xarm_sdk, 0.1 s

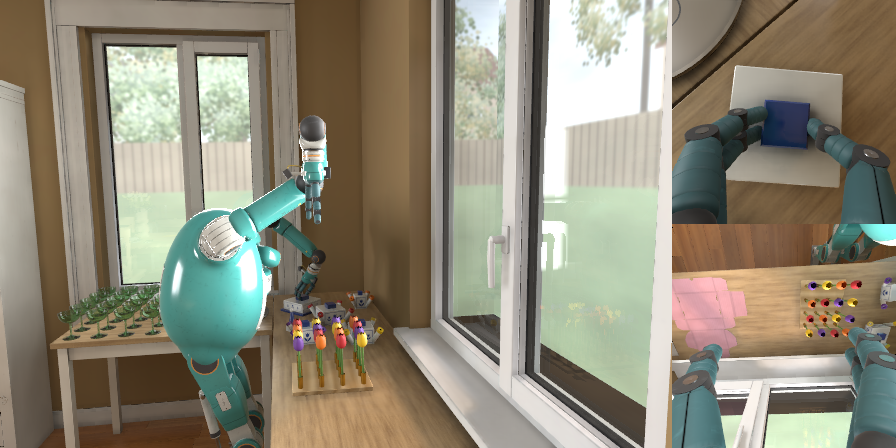R 288 -417 557, 0 0 -100, 0 100 0, 126, tips 0 -75 146, 12 74 147, -12 74 147. L 303 551 78, -33 35 -88, 73 68 0, 40, tips 0 31 145, 12 -25 146, -12 -28 146. Base. Camera 180 -1610 656, 14 99 -10, 99 -14 -2
right.set_servo_cartesian([287.6, -417.2, 556.8, -179.9, 0.1, 180.0])
right.set_gripper_position(850)
right.move_thumb(0.0, -74.9, 145.6)
right.move_index(11.5, 73.6, 146.7)
right.move_middle(-11.5, 73.6, 146.7)
left.set_servo_cartesian([302.6, 551.5, 78.4, -179.8, -28.7, 133.1])
left.set_gripper_position(272)
left.move_thumb(0.0, 31.4, 145.2)
left.move_index(11.5, -24.6, 145.8)
left.move_middle(-11.5, -27.5, 146.4)
base.move(0.0, 0.0, 0.0)

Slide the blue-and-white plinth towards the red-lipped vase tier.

right.set_servo_cartesian([287.8, -417.7, 556.6, -179.9, 0.1, 180.0])
left.set_servo_cartesian([303.7, 550.4, 78.9, -180.0, -28.4, 133.4])
left.set_gripper_position(175)
left.move_thumb(0.0, 13.9, 139.7)
left.move_index(11.5, -14.6, 143.3)
left.move_middle(-11.5, -14.5, 142.9)
